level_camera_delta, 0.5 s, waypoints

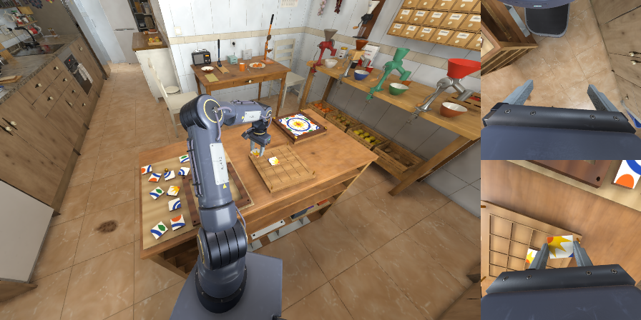R 85 574 597, -1 100 -1, -72 0 69, 48. L -462 343 -176, 0 100 0, -20 0 -98, 110. Base. Head -79 47. Camera 666, 0 73 68, 100 0 0

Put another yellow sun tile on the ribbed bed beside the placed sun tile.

R636516506500542499491 L501500500500500500500 B500500500
